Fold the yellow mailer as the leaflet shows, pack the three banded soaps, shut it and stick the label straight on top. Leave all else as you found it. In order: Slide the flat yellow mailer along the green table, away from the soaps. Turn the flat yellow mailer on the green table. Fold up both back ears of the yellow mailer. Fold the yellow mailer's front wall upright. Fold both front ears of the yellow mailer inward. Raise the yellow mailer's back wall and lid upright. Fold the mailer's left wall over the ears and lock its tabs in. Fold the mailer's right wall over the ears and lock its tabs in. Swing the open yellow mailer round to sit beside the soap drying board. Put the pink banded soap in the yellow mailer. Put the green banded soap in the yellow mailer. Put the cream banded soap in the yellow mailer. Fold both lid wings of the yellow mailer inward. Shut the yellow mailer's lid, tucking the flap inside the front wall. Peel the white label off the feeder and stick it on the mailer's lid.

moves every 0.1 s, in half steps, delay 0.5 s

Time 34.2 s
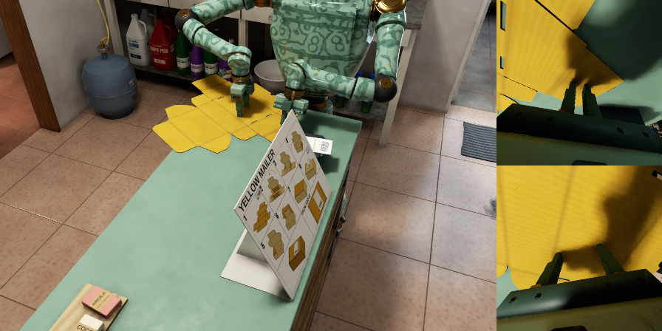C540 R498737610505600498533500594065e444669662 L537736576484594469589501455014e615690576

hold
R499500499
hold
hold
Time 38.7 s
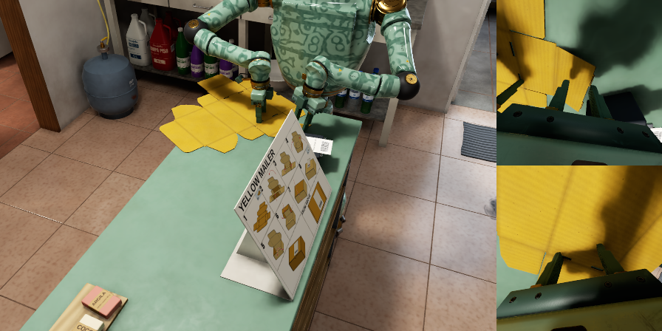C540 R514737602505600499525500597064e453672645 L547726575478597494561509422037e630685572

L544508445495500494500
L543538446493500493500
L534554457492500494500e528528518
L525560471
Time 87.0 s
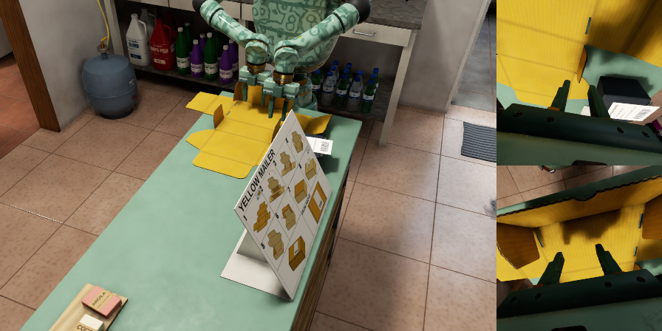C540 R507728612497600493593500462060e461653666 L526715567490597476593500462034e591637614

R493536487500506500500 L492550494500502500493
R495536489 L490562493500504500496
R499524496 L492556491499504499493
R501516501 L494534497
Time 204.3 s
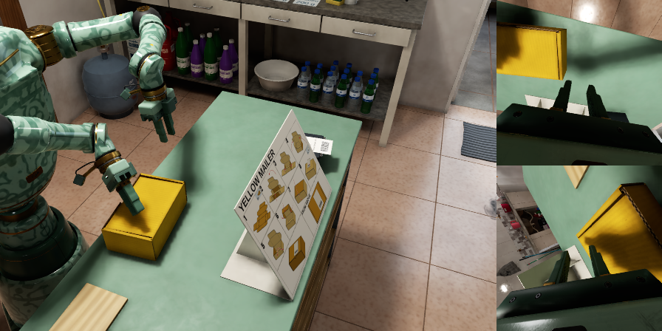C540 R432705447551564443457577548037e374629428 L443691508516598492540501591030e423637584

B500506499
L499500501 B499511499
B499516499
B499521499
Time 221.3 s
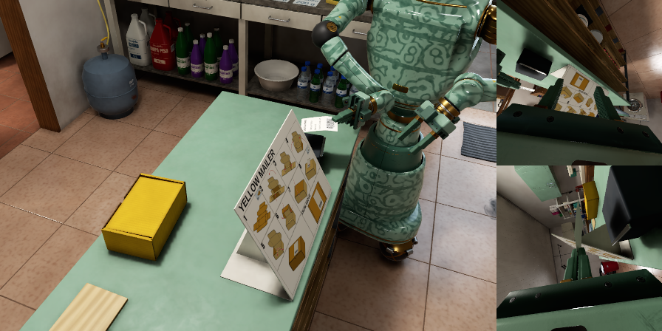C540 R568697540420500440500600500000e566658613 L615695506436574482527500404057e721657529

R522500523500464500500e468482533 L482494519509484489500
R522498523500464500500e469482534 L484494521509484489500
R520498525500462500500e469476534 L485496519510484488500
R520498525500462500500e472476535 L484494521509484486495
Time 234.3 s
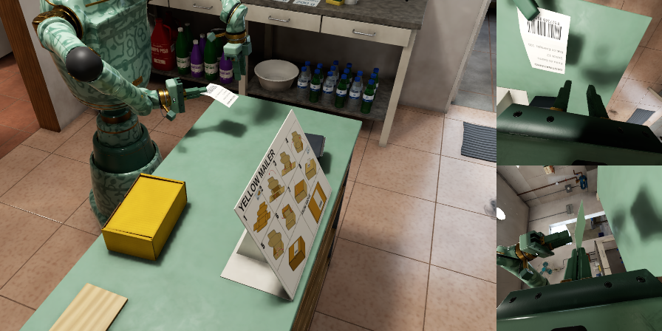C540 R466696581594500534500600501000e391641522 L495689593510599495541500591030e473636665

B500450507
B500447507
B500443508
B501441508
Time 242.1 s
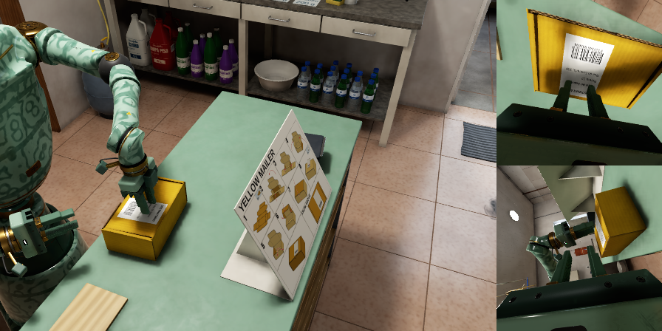C540 R396698435588500547500600500030e299656375 L434713460513599496528500596030e410649532

R500500500 L499486501
L491468503
L463472510
L439496517
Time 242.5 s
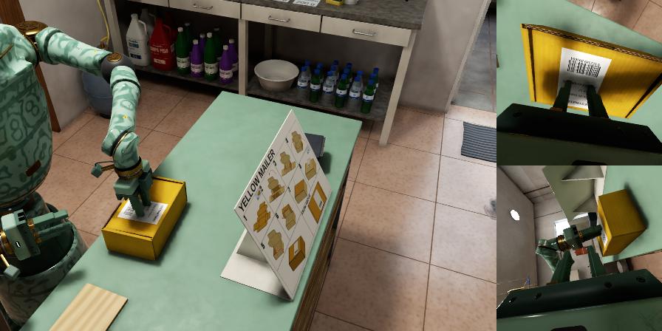C540 R394697433588500547500600500030e297655375 L431717461512599496527500596030e410651533

L453520514
L481532507
L497524500
L500510500
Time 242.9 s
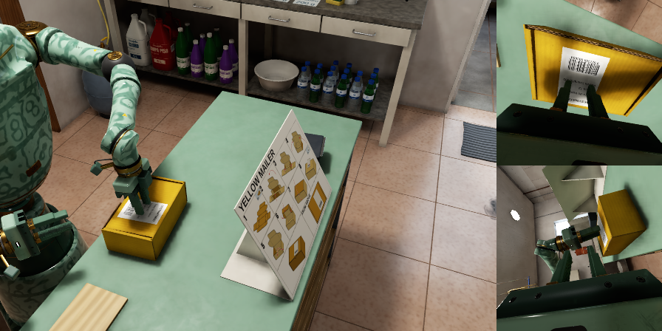C540 R395697433588500547500600500030e296655375 L431714461512599496528500596030e410649534

hold
hold
hold
L500464506
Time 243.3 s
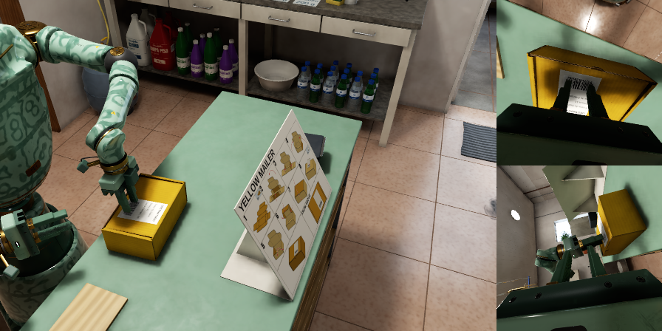C540 R394696433588500547500600500030e296655375 L422716464513599496527500596030e412649537

L501428516500500500503
L503422538499500496500
L504440562499500493500
L509450579497500491500
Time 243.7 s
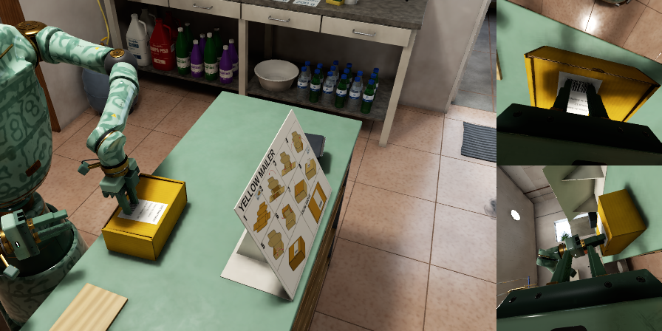C540 R394696433588500547500600500030e296655375 L422717464512599496527500596030e412649537

L510454587497500491505
L509456591497500491500
L507456592500500492500
L507456592500500492500
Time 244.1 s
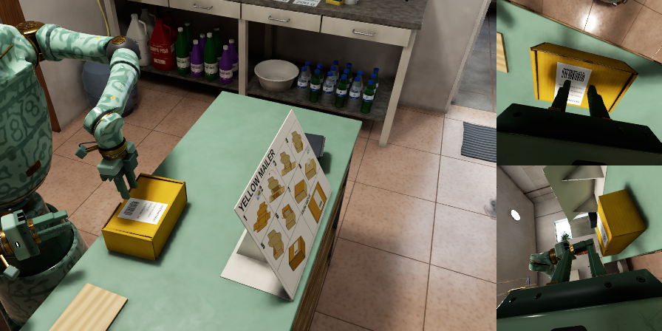C540 R394697433588500547500600500030e296655375 L423705469514599496528500596033e413642541

L507460587499500493500
L504474554499500496500
L502490520501500499503
hold
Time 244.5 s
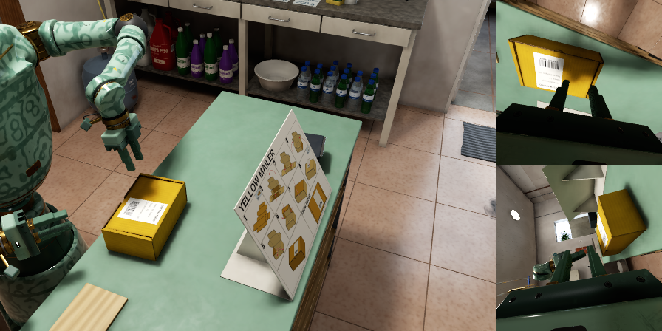C540 R394697433588500547500600500030e296655375 L424695487521598493528501596038e417634560

hold
L499498501
hold
hold
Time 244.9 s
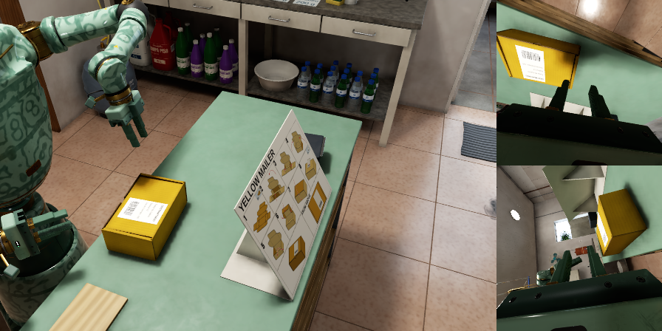C540 R394696433588500547500600500030e296655375 L426689501526596492528501596039e415629577

hold
hold
hold
hold
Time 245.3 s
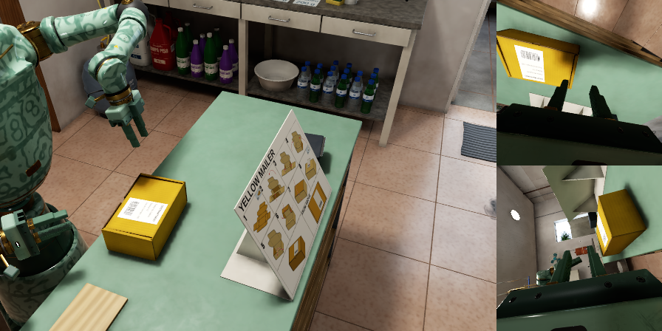C540 R394696433588500547500600500030e296655375 L426689501525596493528500596041e415629577

hold
hold
hold
hold
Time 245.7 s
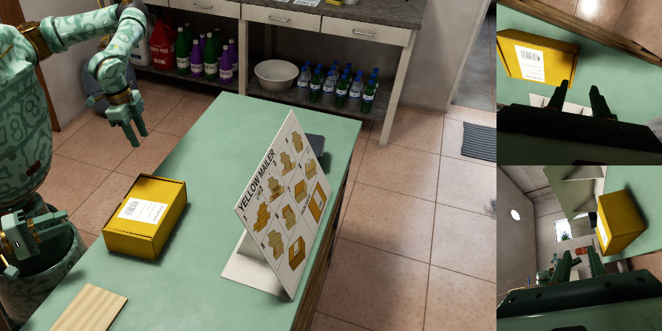C540 R394697433588500547500600500030e296655375 L426689501525596493528500596041e415629577

hold
hold
hold
hold
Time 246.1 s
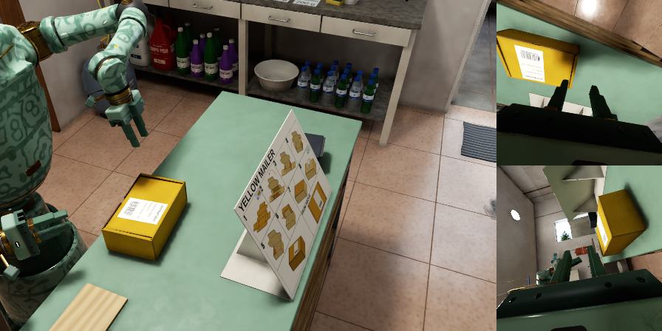C540 R394697433588500547500600500030e296655375 L426689501525596493528500596041e415629577

done
